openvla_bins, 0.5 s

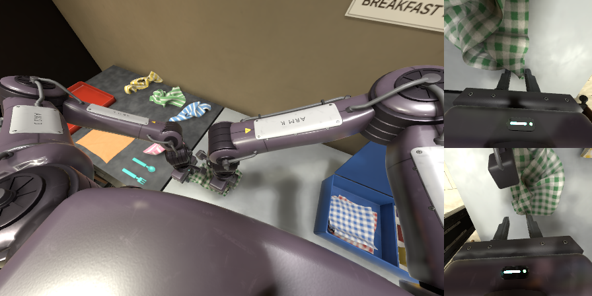R 6 137 563, 0 53 85, 47 -75 46, 38. L -151 131 685, 0 53 85, -47 75 -46, 30. Base. Head 20 58. Camera 664, 0 -53 -85

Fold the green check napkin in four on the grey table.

128 128 128 128 128 128 87 127 128 128 129 128 128 49 128 128 128 128 128
